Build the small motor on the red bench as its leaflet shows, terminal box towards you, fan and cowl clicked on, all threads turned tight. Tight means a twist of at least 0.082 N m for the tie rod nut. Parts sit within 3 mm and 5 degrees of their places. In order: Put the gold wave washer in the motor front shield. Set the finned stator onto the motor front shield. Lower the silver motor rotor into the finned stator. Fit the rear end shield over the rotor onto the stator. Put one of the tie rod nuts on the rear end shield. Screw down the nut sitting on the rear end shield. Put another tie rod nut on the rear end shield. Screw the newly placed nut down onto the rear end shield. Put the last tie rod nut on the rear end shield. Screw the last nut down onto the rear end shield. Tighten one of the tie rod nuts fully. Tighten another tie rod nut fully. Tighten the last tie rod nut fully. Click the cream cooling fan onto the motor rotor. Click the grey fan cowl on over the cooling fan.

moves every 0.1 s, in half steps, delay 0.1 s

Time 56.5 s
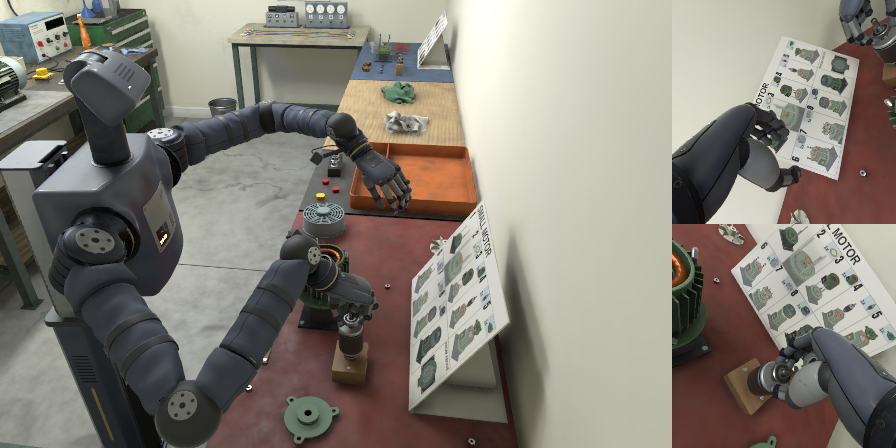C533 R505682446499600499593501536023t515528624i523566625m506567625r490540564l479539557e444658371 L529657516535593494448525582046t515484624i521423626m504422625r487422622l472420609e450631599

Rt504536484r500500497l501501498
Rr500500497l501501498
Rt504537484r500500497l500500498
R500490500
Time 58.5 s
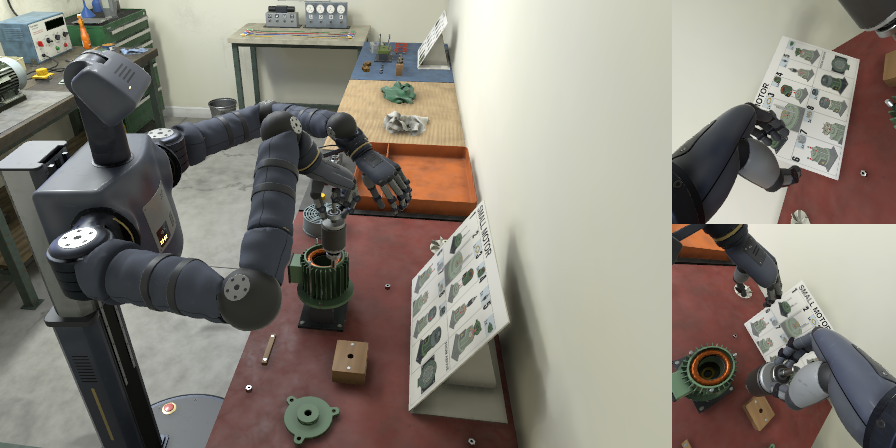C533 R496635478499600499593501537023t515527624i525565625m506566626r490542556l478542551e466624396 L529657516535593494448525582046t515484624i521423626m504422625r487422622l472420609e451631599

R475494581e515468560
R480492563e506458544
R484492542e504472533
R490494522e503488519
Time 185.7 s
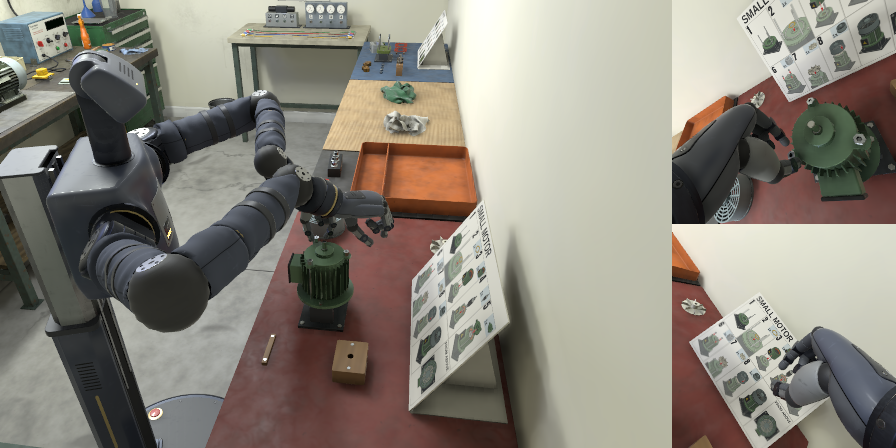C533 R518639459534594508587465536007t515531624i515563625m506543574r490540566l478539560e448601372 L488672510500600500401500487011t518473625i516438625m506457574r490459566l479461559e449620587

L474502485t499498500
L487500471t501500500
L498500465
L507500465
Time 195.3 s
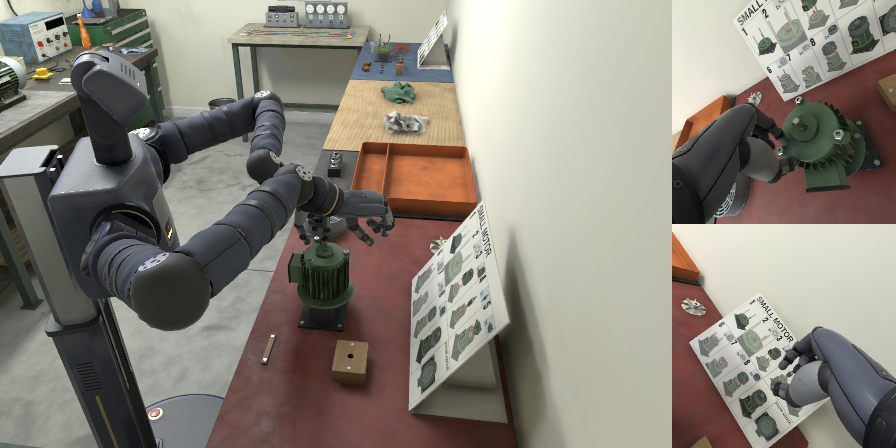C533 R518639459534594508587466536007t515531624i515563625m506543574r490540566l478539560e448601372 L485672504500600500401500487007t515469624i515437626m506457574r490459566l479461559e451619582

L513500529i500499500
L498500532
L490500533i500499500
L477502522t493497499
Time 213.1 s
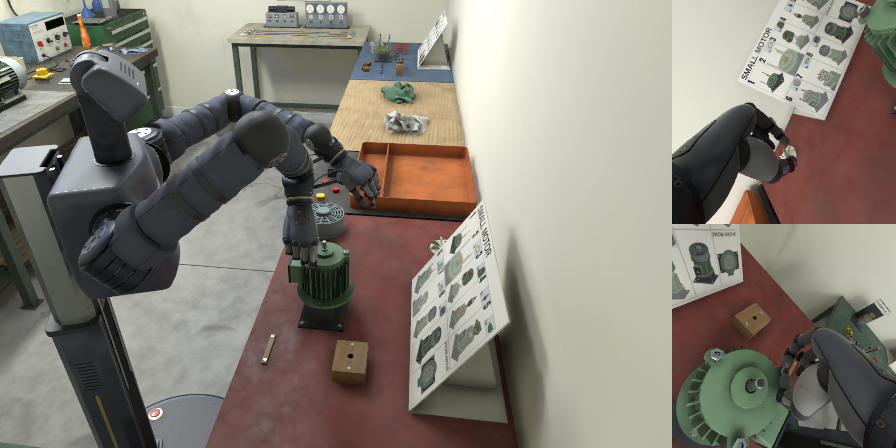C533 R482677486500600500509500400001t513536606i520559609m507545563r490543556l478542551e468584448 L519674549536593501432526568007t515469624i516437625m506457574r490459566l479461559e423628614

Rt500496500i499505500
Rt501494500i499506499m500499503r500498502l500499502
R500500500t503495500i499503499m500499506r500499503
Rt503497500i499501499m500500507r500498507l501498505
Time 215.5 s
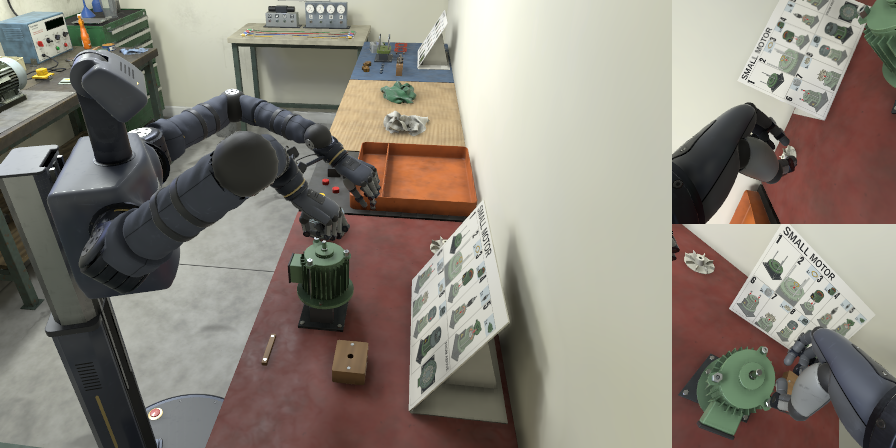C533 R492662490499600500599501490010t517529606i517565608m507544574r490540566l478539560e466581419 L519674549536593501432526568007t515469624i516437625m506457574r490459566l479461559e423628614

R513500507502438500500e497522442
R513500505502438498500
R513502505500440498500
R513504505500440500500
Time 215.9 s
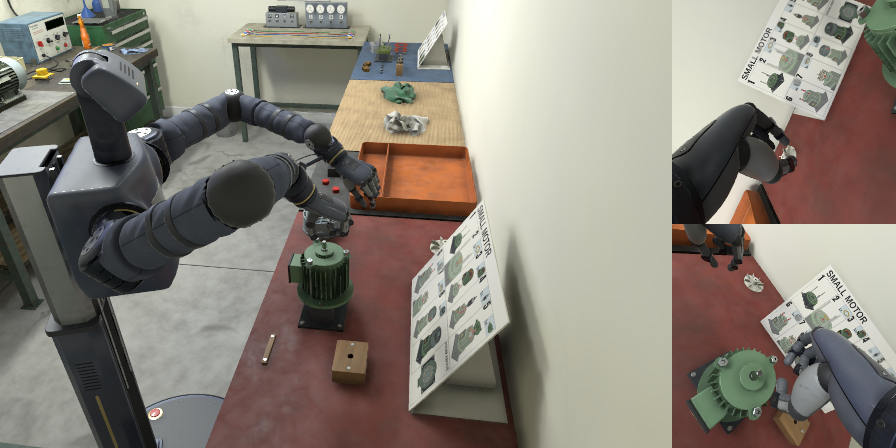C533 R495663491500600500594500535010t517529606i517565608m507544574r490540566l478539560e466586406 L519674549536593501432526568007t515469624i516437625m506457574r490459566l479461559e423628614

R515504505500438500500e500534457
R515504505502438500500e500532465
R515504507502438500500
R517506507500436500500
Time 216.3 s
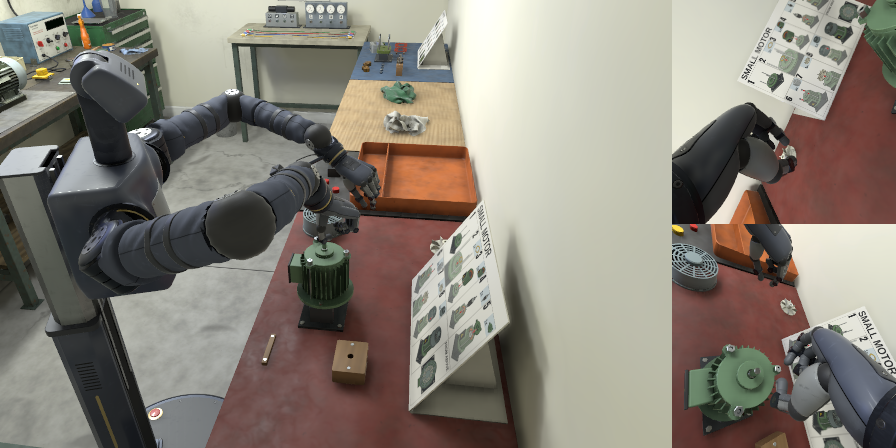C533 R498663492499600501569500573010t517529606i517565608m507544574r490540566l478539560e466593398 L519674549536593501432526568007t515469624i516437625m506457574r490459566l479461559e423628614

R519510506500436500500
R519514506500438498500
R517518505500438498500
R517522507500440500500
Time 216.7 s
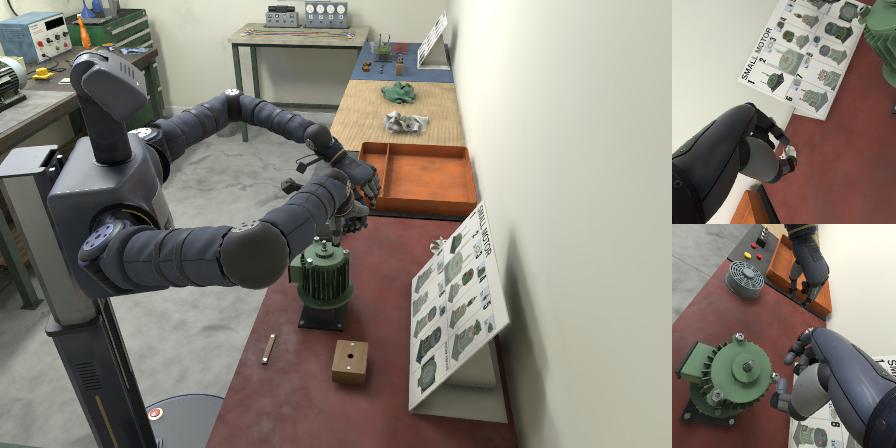C533 R502666493500600500530500596010t517529606i517565608m507544574r490540566l478539560e470604395 L519674549536593502432526568007t515469624i516437625m506457574r490459566l479461559e423628614

R513526507502446500500e526550521
R509530506502454498500
R504528503500468498500
R500526500500484500500
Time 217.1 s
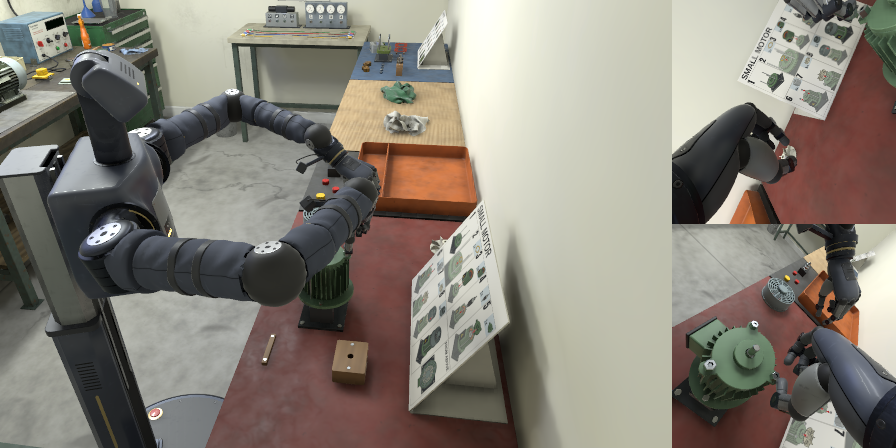C533 R504672495499600501493499600010t517529606i517565608m507544574r490540566l478539560e475615399 L519674549536593501432526568007t515469624i516437625m506457574r490459566l479461559e423628614

R500522498
R500520498
R500514500
hold
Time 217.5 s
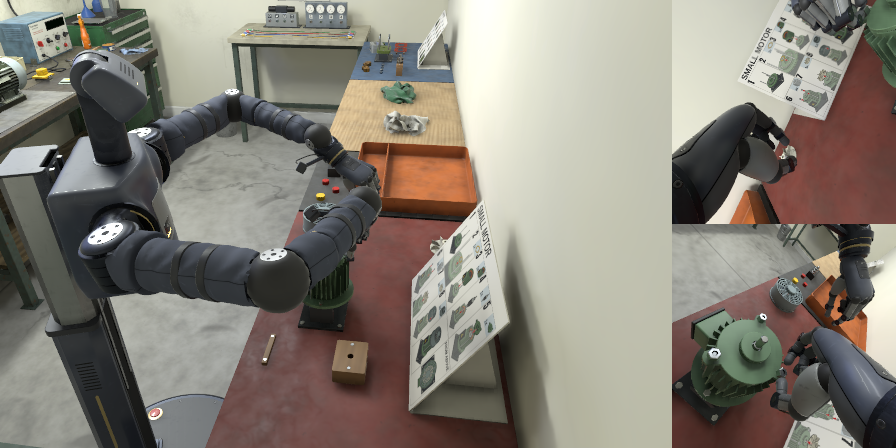C533 R504676495499600501489499599010t517529606i517565608m507544574r490540566l478539560e477619399 L519674549536593501432526568007t515469624i516437625m506457574r490459566l479461559e423628614

hold
hold
R498500498498500498500
R498500498496500497500
hold
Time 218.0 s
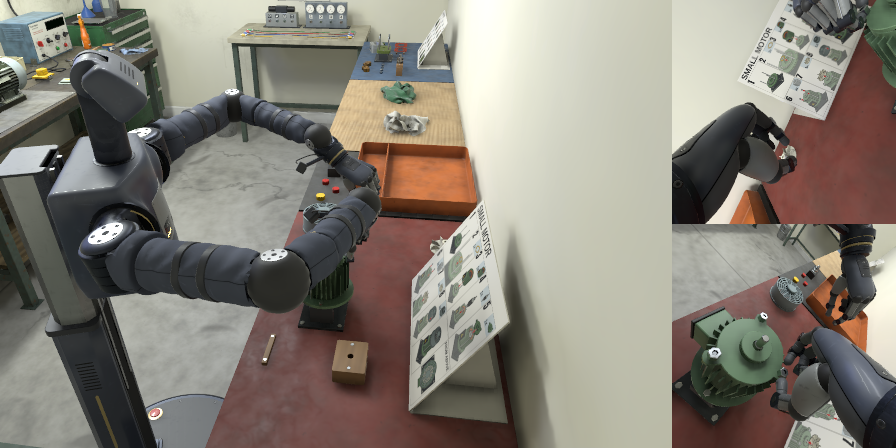C533 R504677495500600500489500599010t517529606i517565608m507544574r490540566l478539560e477619400 L519674549536593501432526568007t515469624i516437625m506457574r490459566l479461559e423628614

hold
hold
Rt500505500i501495500
hold
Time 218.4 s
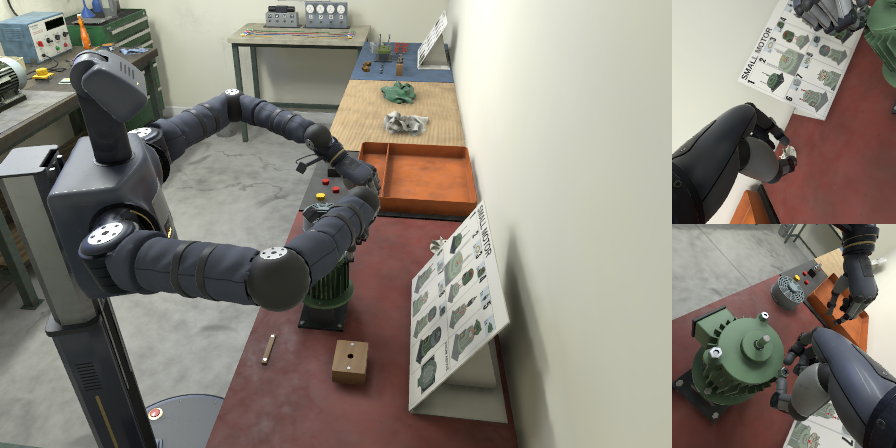C533 R504677494500600499489501599010t517529606i517565608m507544574r490540566l478539560e477619400 L519674549536593501432526568007t515469624i516437625m506457574r490459566l479461559e423628614

Ri500495500
Ri500495500
Rt500501500i500495500
Rt500497500i500497500
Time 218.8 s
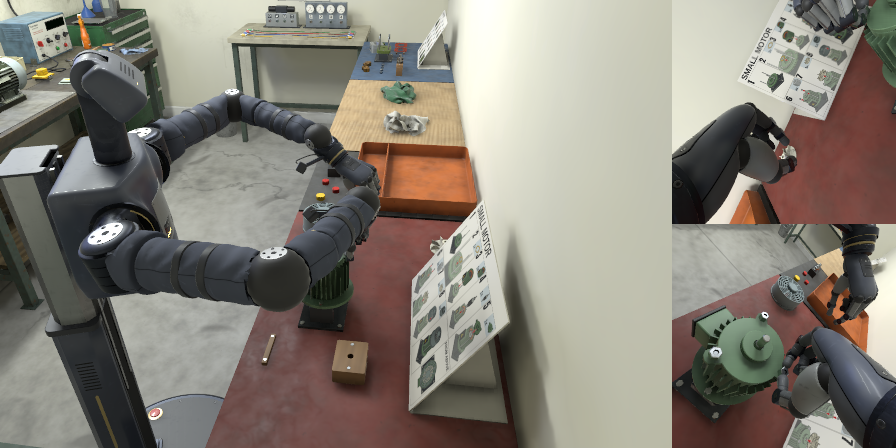C533 R504677494500600499489501599003t517534607i518559608m507544574r490540566l478539560e477619400 L519674549536593501432526568007t515469624i516437625m506457574r490459566l479461559e423628614

Rt501509494i502489493m500500499r500500499l501500498
Rt503521486i505480484m500500497r500500497
Rt505529480i507474476l501500497
Rm500500497r500500497
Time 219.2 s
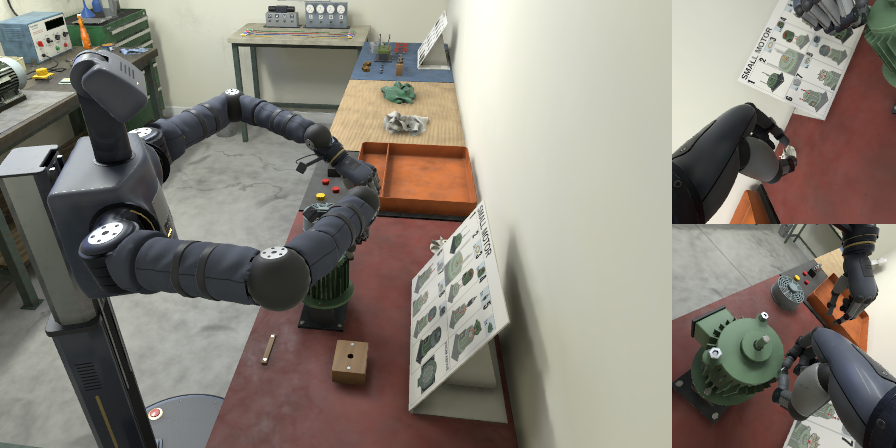C533 R504677495500600499489501599001t518534605i518557608m507544572r490540564l479539558e477619400 L519674549536593501432526568007t515469624i516437625m506457574r490459566l479461559e423628614

R498500498500508500500t505529479i508471475m500500497r500500497l501501497
R498500498502524500500i507471474m500500497
R501502496502542500500m500500497r500500497l500501498e485470483
R501502496500554500500m500500497r500501497l500500498
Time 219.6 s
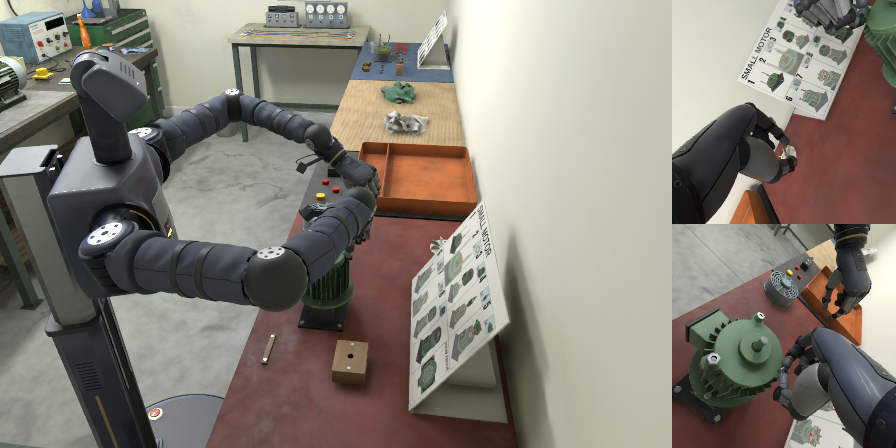C533 R504676494500600500501500600000t518536606i518558609m507544568r490540561l479540555e476618398 L519674549536593501432526568007t515469624i516437625m506457574r490459566l479461559e423628614

R501502496500560500500
R500502498500562500500i507470473m500500497r500501497l500501498
R501502496500562500500
R501502496500564500500
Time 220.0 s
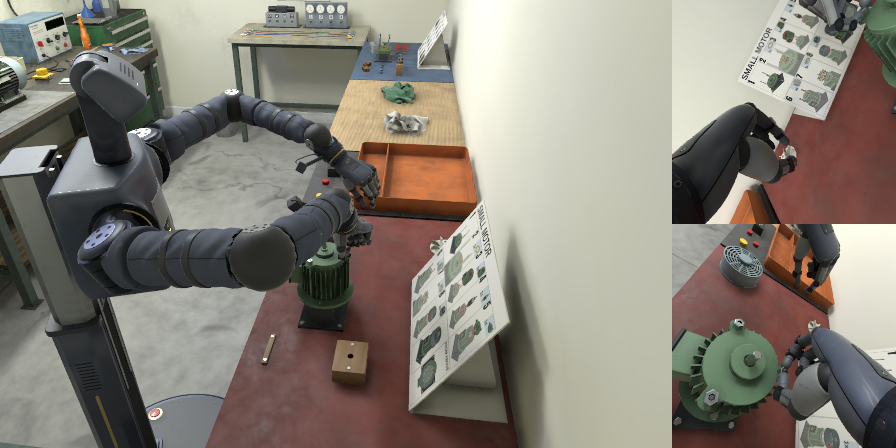C533 R504676494500600500543500590000t518536606i519559609m507544565r490541557l478540553e473607398 L519674549536593501432526568007t515469624i516437625m506457574r490459566l479461559e423628614

R501502496500564500500m500501498r500501499l500501499e497460528
R501502496500564500500
R501502496500560500500
R501502496500554502500
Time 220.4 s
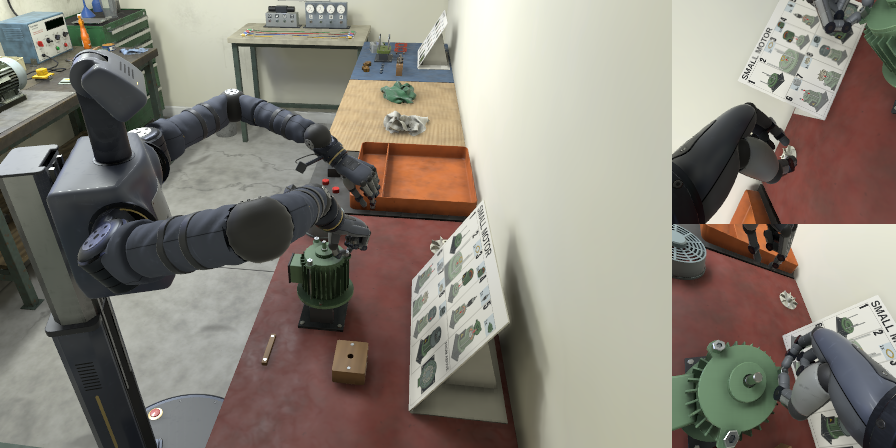C533 R504676494501600500579499562000t517537606i519559609m507545563r490542556l478542551e472599403 L519674549537593501432526568007t515469624i516437625m506457574r490459566l479461559e423628614

R501502496500544502500
R501502496500534500500e503486527
R501502496500524500500
hold
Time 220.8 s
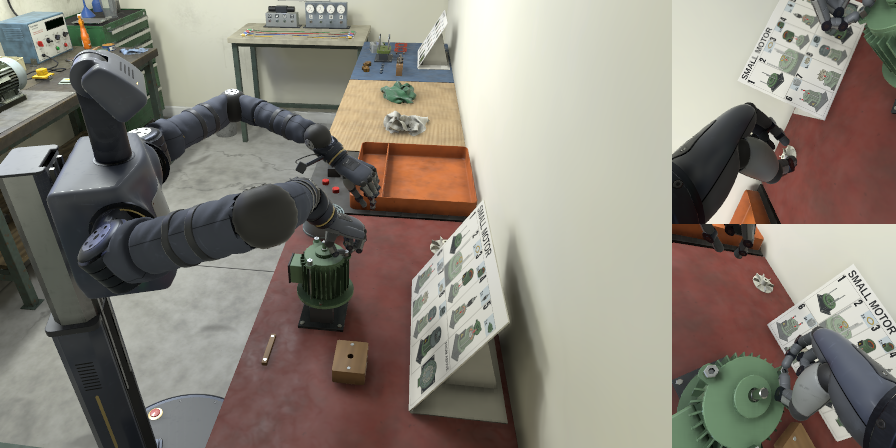C533 R504676494501600501593499537001t516537606i519559609m507545562r490542556l478542551e473597409 L519674549536593501432526568007t515469624i516437625m506457574r490459566l479461559e423628614

hold
hold
Lt500501501i499498501
Lt500510502i499488502
Lt500525502i499473501
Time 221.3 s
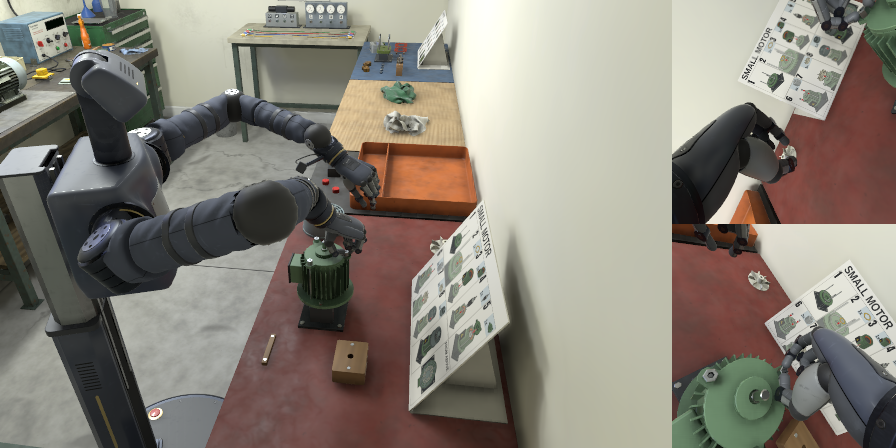C533 R504676494501600501594499535001t516537606i519559609m507545562r490542556l478542551e473596410 L519674549536593501432526568009t515470625i515436626m506457574r490459566l479461559e423628614

Lt500536499i500464498
Lt500533497i500470496
Li501483497
hold
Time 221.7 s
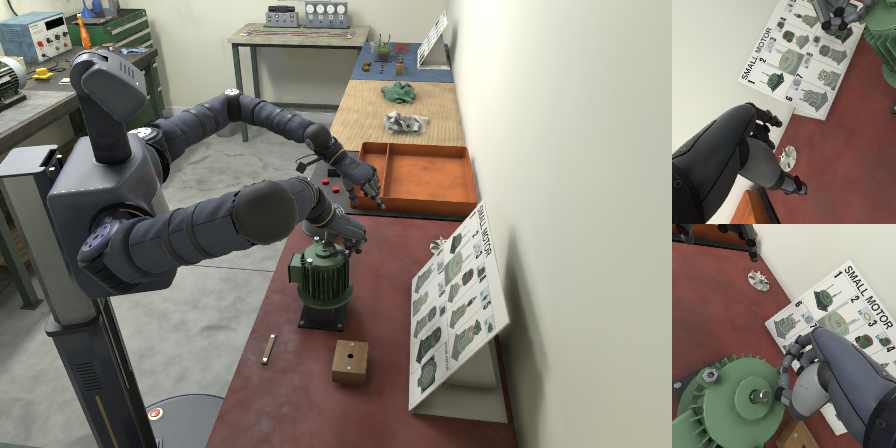C533 R504676494501600501594499535001t516537606i519559609m507545562r490542556l478542551e473596410 L519674549536593501432526568065t515507624i515398624m506457574r490459566l479461559e423628614

hold
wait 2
R500500498500500500500
hold
hold
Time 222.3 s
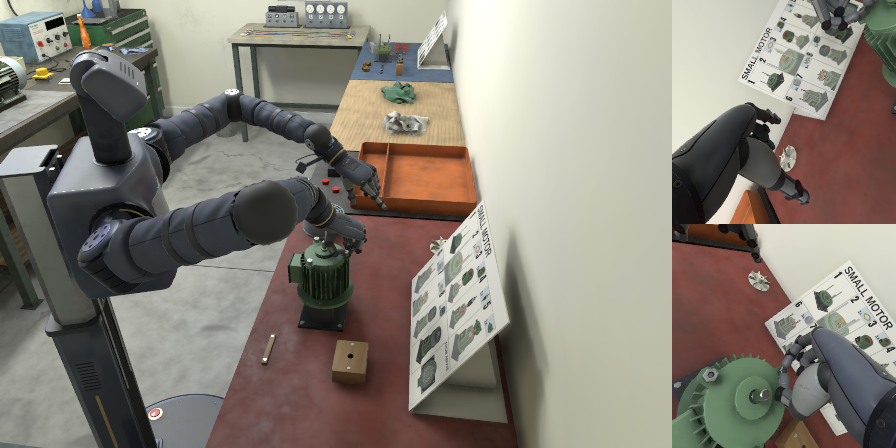C533 R504676494501600501594498535001t516537606i519559609m507545562r490542556l478542551e473596410 L519674549536593501432526568071t515512623i515394624m506457574r490459566l479461559e423628614

hold
Rt504518488i504478485 Lt500494502i499512502
R500502498500502502500t501503498i501496498 Lt500489501i499517499
Rt500499500i500501500 Lt500488501i500515497
R500502498500502502500t500498500i500503500 Lt500489498i500512488
Rt500496500i499504500 Lt500491494i501512484
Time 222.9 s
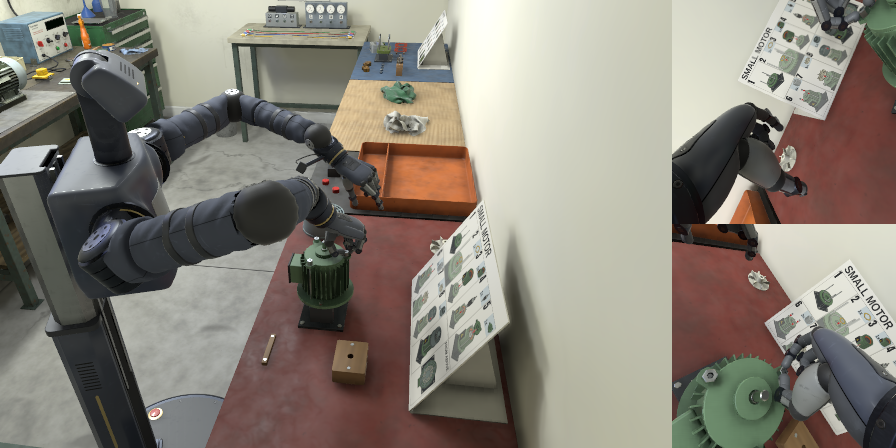C533 R504676494501600500594499535001t516536606i519559609m507545562r490542556l478542551e473596410 L519674549536593501432526568053t515502625i515411623m506457574r490459566l479461559e423628614

Rt500493500i499506499m500499502r500499501l500499501 Lt500489487i501511487
R500500500t501494500i499504499m500499506r500497503l500498504 Lt501489484i502510494
Rt501497500r500499506l500499503 Lt501489488i501510499
Rm500500506r500499505l501498503 Lt501488494
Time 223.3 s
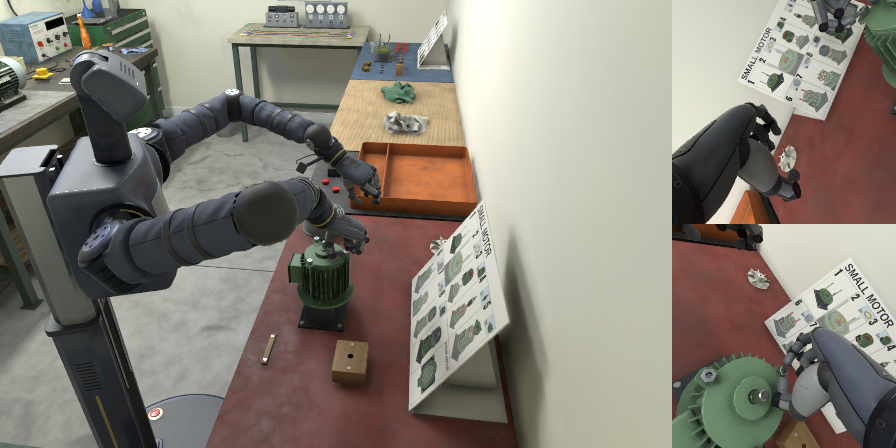C533 R504677493500600500594500534010t516529606i518565608m507544565r490541558l478540553e473596410 L519674549536593501432526568032t516488613i516425608m506457574r490459566l479461559e423628614

Ri500499500m500500506l501499504 Lt501490498i501505500
Rr500500502l501499504 Lt501491499
Rt501500501m499500503r500500502l500501503 Lt501493497i502510495m500500498r500500499l500499499
Rr500500502l500500502 Lt500501500i500502500m500499500r500500501l500500501
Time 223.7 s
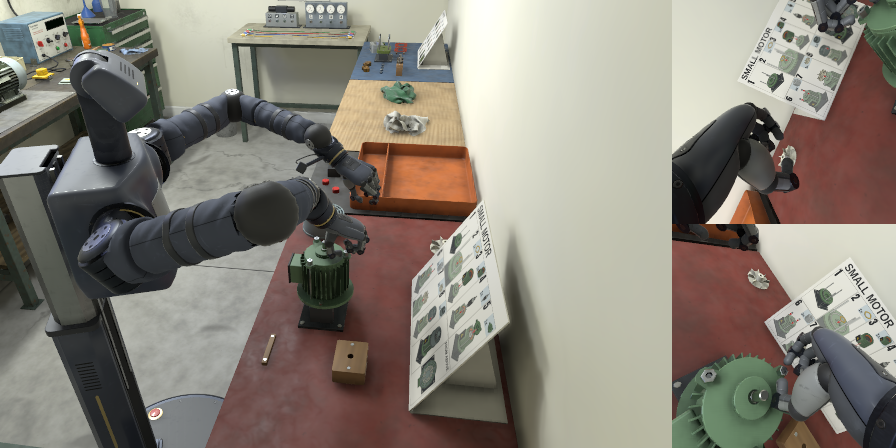C533 R504677493500600500594500534010t517529606i518565608m507544573r490540563l479539558e473596410 L519674549536593501432526568015t517475607i518433608m506457574r490459566l479461559e423628614

Rt501500500m500500501r500500502 Lt500500501m500500501
Rr500500502 Lt500499501r500500501
Lt500492497i501508497m500500499r500500499l501500499
Lt500499500i500499500m499500500r500500499l501500500
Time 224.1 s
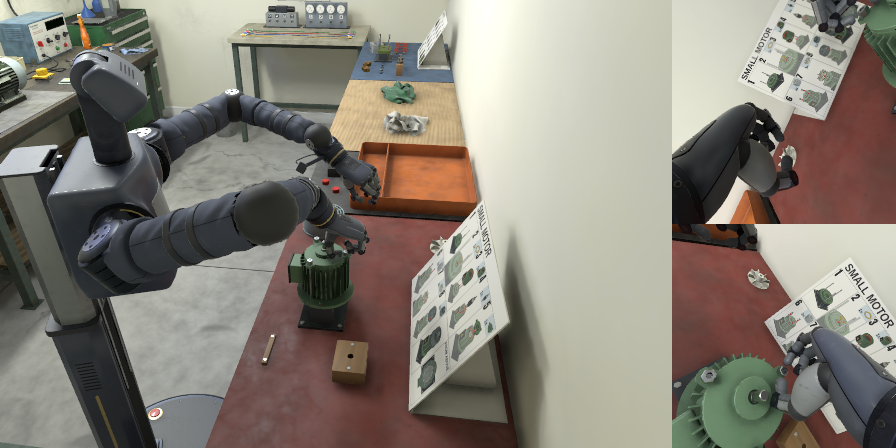C533 R504677493500600500594500534010t518529606i518565608m506544574r490540565l478539560e473596410 L519674549536593501432526568011t517473607i518436608m506457574r490459566l478461560e423628614

Lt500500501i500498501
Lm500500501
Lt500501500
R500492500
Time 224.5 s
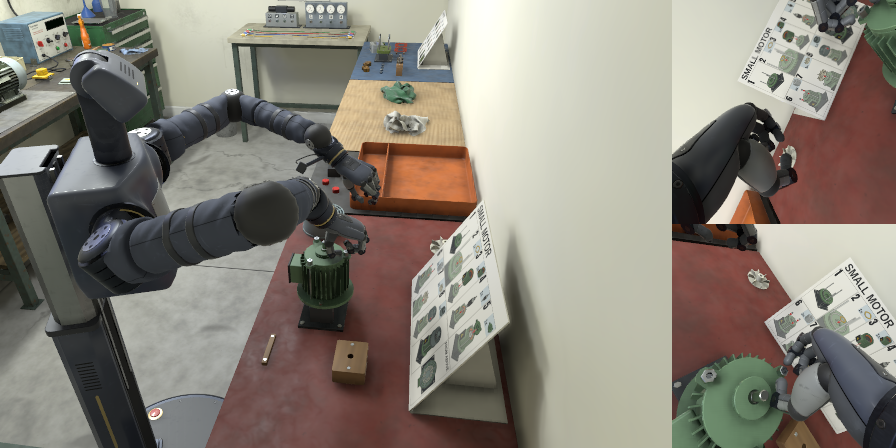C533 R504677493500600500594500534010t518529606i518565608m506544574r490540566l478539560e473596410 L519674549536593501432526568009t517470607i518436608m506457574r490459566l479461560e423628614

R500474500
R505462495498498498500 L493498493500496500500
R513464484498494498500 L480494476500488502500
R528478473499488496500 L465490459499478506500
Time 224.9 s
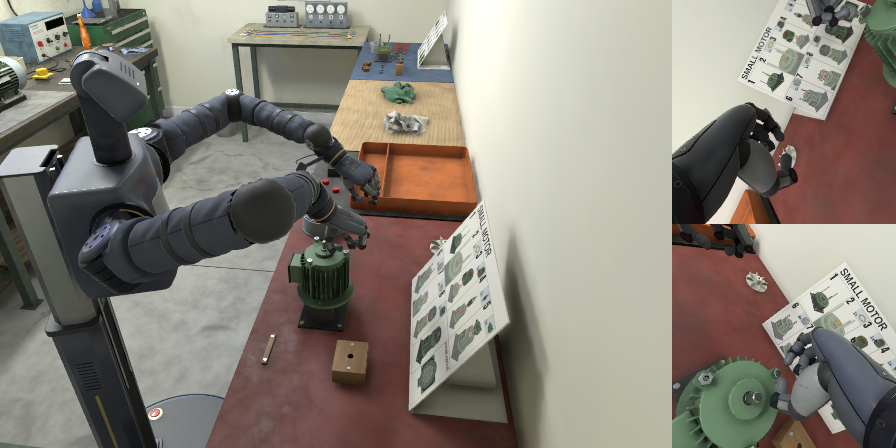C533 R505672493501600500594499535010t518529606i518565608m506544574r490540566l478539560e472594409 L519674548536593502431526568010t517471606i518435608m506457574r490459566l479461560e423628614

R545494458496480489500e485506452 L456486443498464510500
R555506445495468483500 L455484438498450510500
R560512440494458477500e484548424 L462484444496442509500
R561516438495452473500e481562417 L466486453494440511500
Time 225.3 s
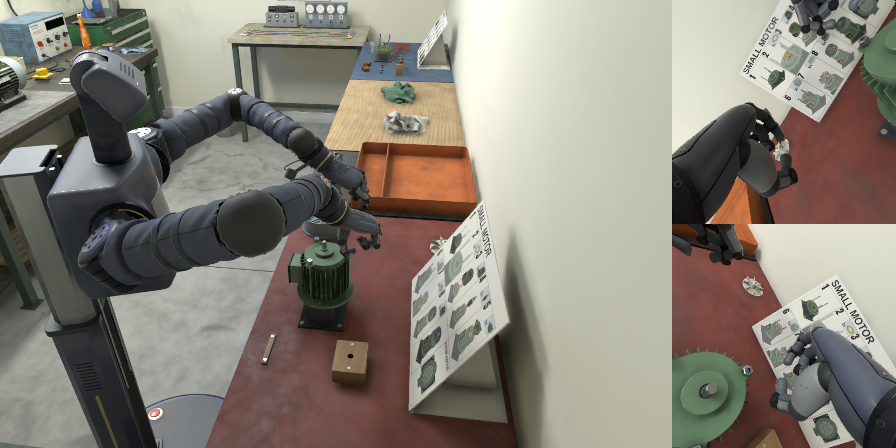C533 R515670483511599498585492552010t518529606i518565608m506544574r490540566l478539560e468599395 L509671537528595510412521543010t517471606i518435608m506457574r490459566l479461560e430626608

R561516436497448471500e475568418 L471488458494442511500
R561514436501452474500e471564427 L473490462492442511500
R558514440502464480500e476554447 L474492467492440511500
R552510451501476484500e484534468 L473492468490440510500
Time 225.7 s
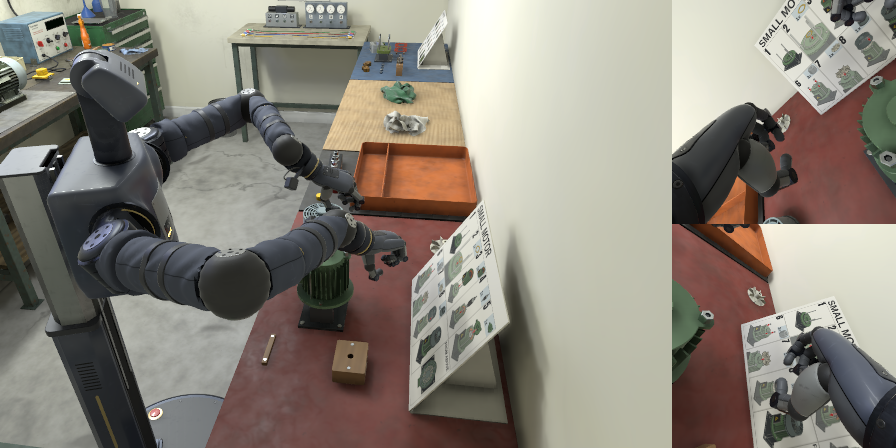C533 R529673470530595504559478578010t518529606i518565608m506544574r490540566l478539560e463612380 L502669528516598514401516501010t517471606i518435608m506457574r490459566l479461560e442622596

R542506463502486490500e491524482 L473492468490440508500
R527504475501492494500e496520489 L473492468488440508500e542478431
R512502488e499512496 L470490464489442506500e531454431
L467490461489444504500e524440429
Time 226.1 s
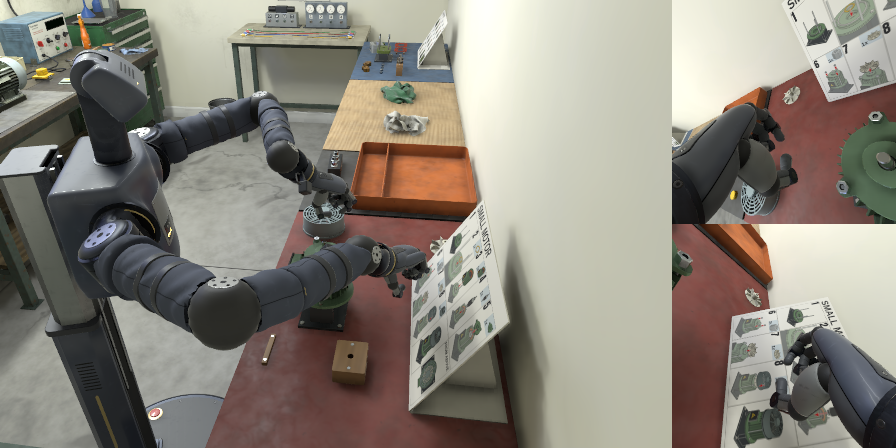C533 R537675463535593508550474583010t518529606i518565608m506544574r490540566l478539560e461616378 L497667522506599511408510462010t517471606i518435608m506457574r490459566l479461560e450620586

L465490461489446502500e515436432
L465494461489452502500e510446437
L468504463492464500500e508464445
L473518468494472501500e507476454
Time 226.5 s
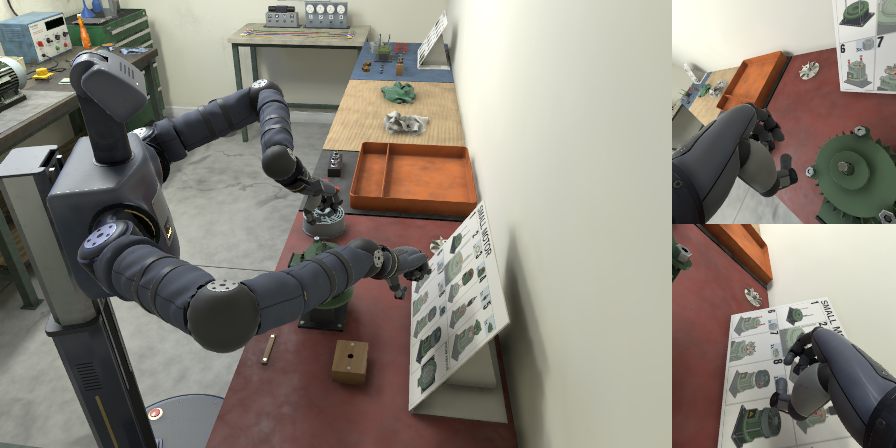C533 R537675463535593508550474583010t518529606i518565608m506544574r490540566l478539560e461616377 L489666513501600504429504429010t517471606i518435608m506457574r490459566l479461560e453608571

L481534480494478501500e505484464
L492540490496484499500e503490474
L496534497498492500500e503494484
L498524500e502496490
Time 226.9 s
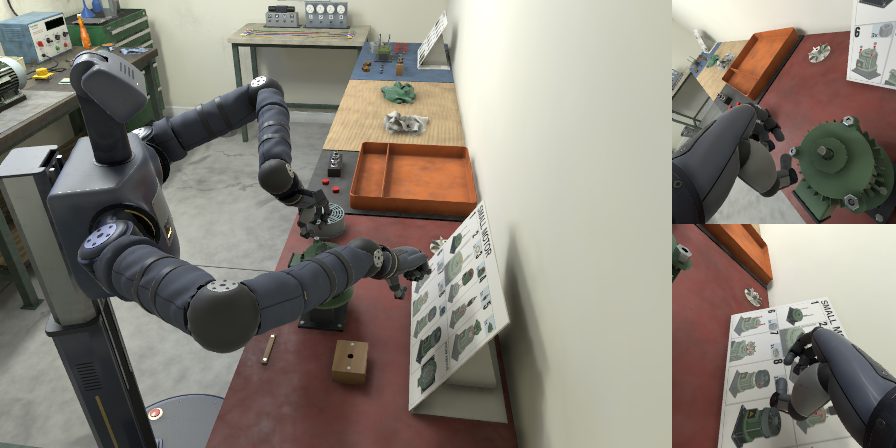C533 R537675463535593508550474583010t518529606i518565608m506544574r490540566l478539560e461616377 L485672508501600501442501418010t517471606i518435608m506457574r490459566l479461560e454604563

L500520500e501500492
L500514500500500500500e502506498
L500506500
hold
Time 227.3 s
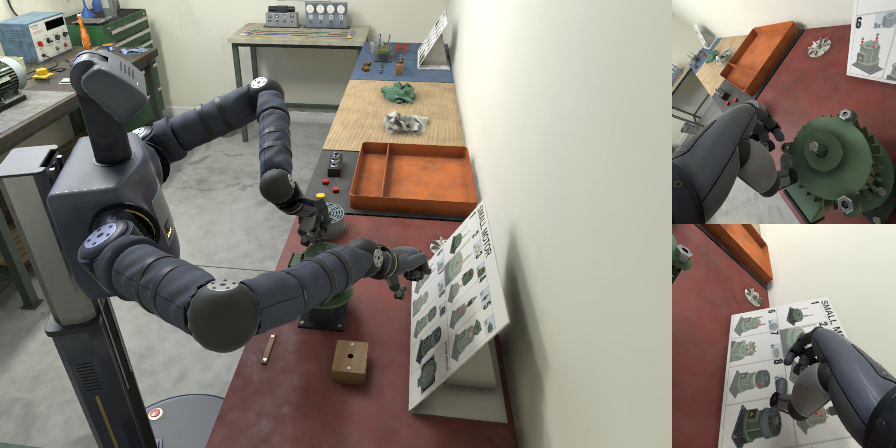C533 R537675463535593508550474583010t518529606i518565608m506544574r490540566l478539560e461616378 L485676508501600500443501418010t517471606i518435608m506457574r490459566l479461560e455604562

L500500502
hold
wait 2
R498500502
R498502502
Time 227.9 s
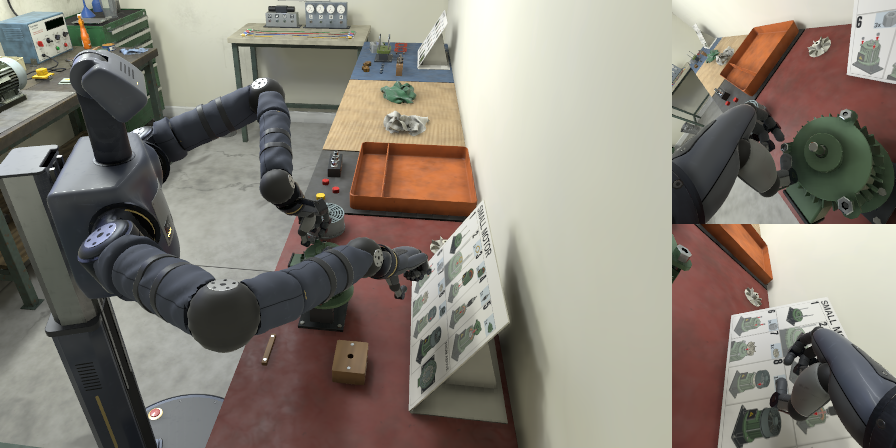C533 R537675463535593508550474583010t518529606i518565608m506544574r490540566l478539560e461616378 L485676508501600500443501418010t517471606i518435608m506457574r490459566l479461560e455604562

hold
R500500500
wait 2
L500500500
L500502498498500502500
hold
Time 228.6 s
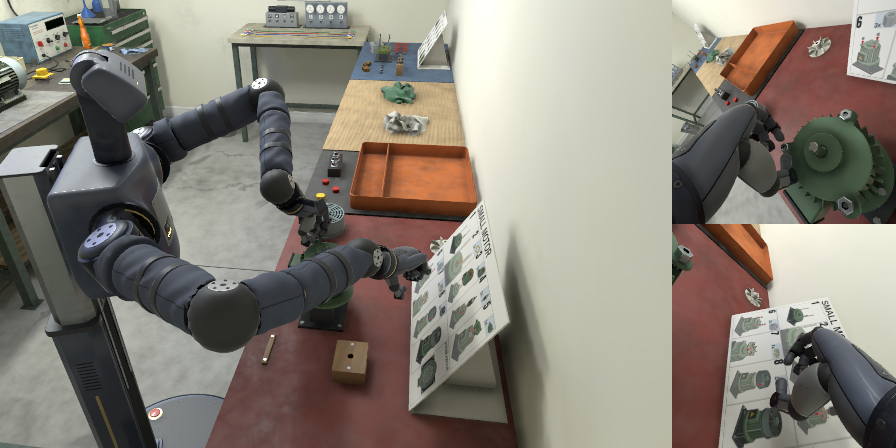C533 R537675463535593508550474583010t518529606i518565608m506544574r490540566l478539560e461616378 L485676508500600500443500418010t517471606i518435608m506457574r490459566l479461560e455604562

hold
L500500500
hold
Lt500498501i500503500
Lt500495501i500505500
Lt500496500i500505500
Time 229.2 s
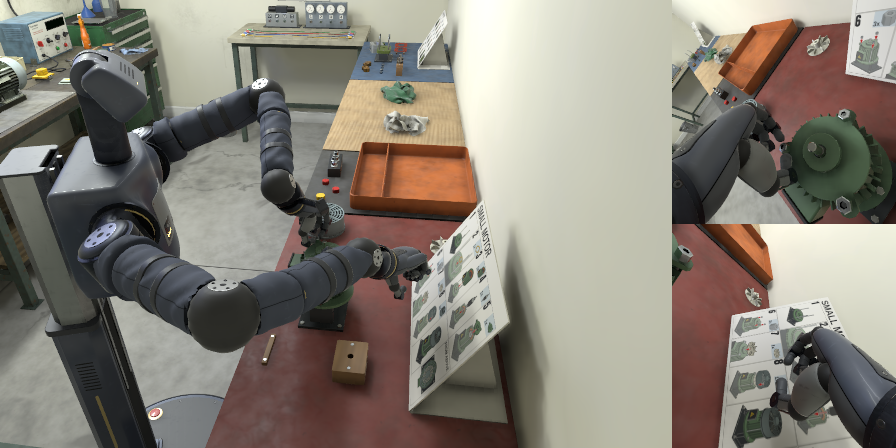C533 R537675463535593508550474583010t518529606i518565608m506544574r490540566l478539560e461616378 L485677508500600499443499418008t517470607i518437608m506457574r490459566l479461560e455604562

Lt500497500i500506500
Lt500498500i501506500
Li500501500
Lt501500498i501504497
Lt502487492i503515490m500500498r500500498l500499498
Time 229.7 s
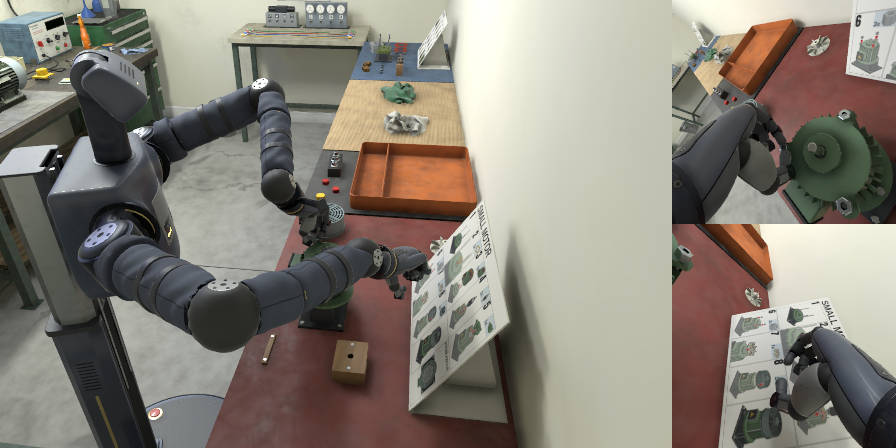C533 R537675463535593508550474583010t518529606i518565608m506544574r490540566l478539560e461616378 L485677508500600499443499418002t517466607i518442609m506457574r490459566l479461560e455604562

Lt504476483i506524481m500500497r500500497l500500497
Lt504472480i507528476m500500497
Lm500500497r500500497l501500497
L500500498502510500500t504472479i507529475m500500497r500500497
L500500500502526498500t504472478i507530474m500500497l501499498
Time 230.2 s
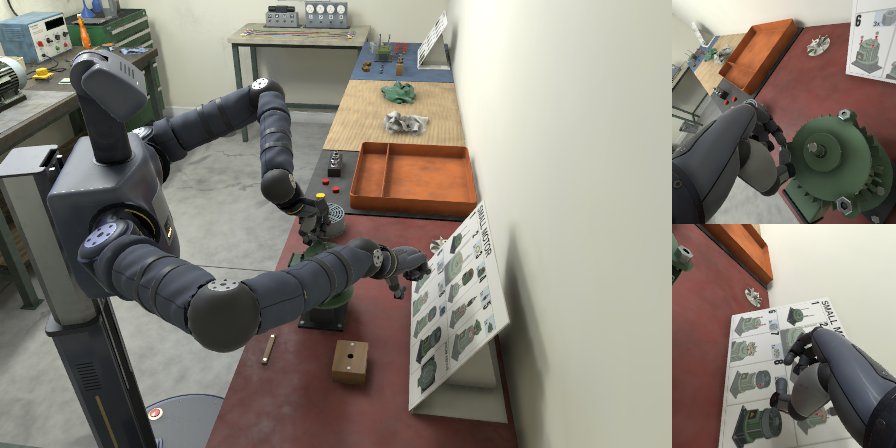C533 R537675463535593508550474583010t518529606i518565608m506544574r490540566l478539560e461616378 L485677508500600499443499418000t518464606i518442609m506456571r490460562l479461557e455604562

L502500500500542498500m500500497r500500497l500500498
L502500500500552500500
L504500501500556500500i508530473m500500497r500499497l500500498e482492543
L504500501500558500500
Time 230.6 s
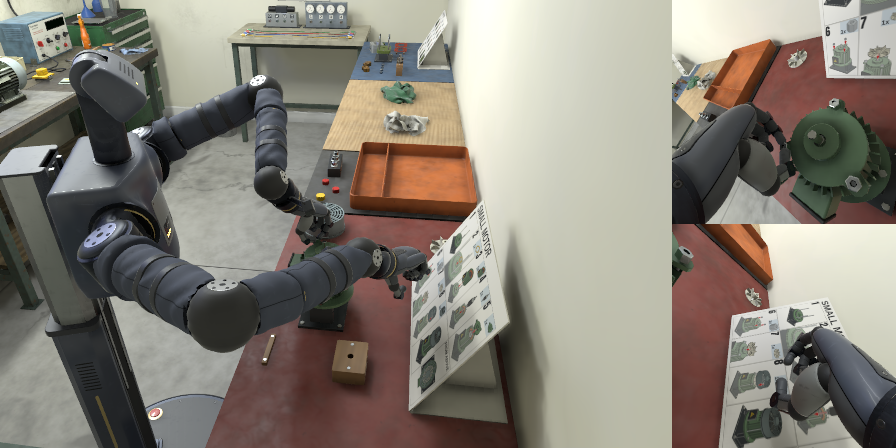C533 R537675463536593508550474583010t518529606i518565608m506544574r490540566l478539560e461616378 L485677508500600500423500436000t519463606i518441609m506456567r491460559l479461554e453604567

L504500501500560500500m500500497l500499498
L504500501500560500500m500499498r499499499
L504500499500560500500e476504550
L504502499500560500500
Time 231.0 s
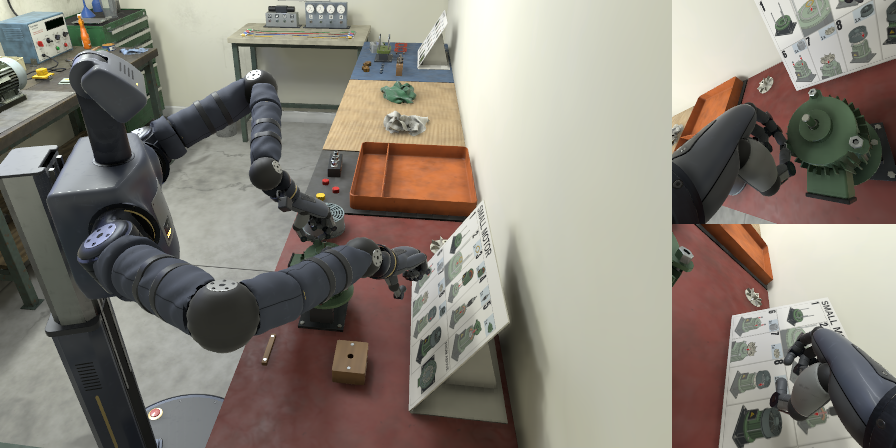C533 R537675463536593508550474583010t518529606i518565608m506544574r490540566l478539560e461616377 L486677508500600500403501475000t519464606i518441609m506456564r490459557l479460552e449604578

L504502499500560500500m500499499r500499499l500499499
L504500499500560500500
L504502499500560502500e474510540
L505502497500558502500
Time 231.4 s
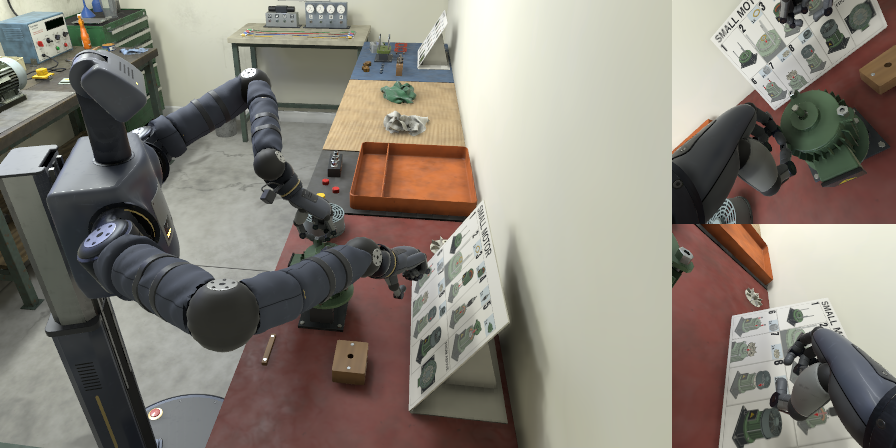C533 R537675463536593508550474583010t518529606i518565608m506544574r490540566l478539560e461616378 L486676509501600500402501518001t520464606i518441609m506455563r490458556l478459551e443606589

L503502494500552500500
L503502494500546500500
L501502494500536500500
L501502494500526500500
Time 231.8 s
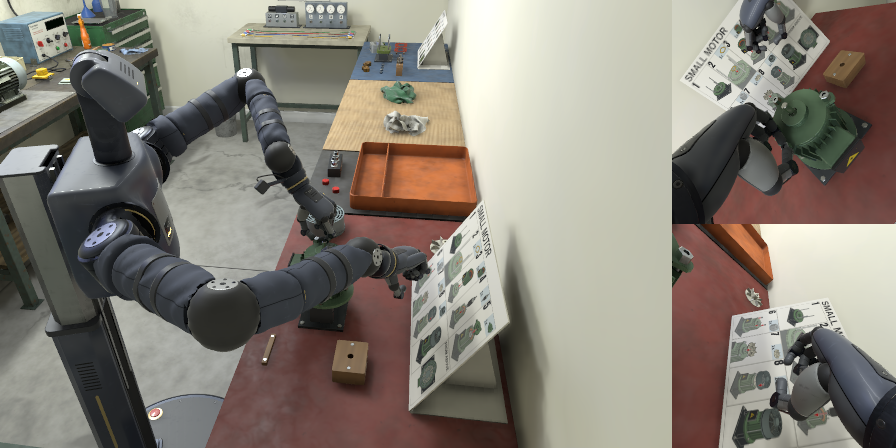C533 R537675463535593508550474583010t518529606i518565608m506544574r490540566l478539560e461616378 L487676509501600500416500553001t523464606i518441609m506455563r490457556l478459551e439608595

L501502494500516502500
hold
hold
L500500498500500500500
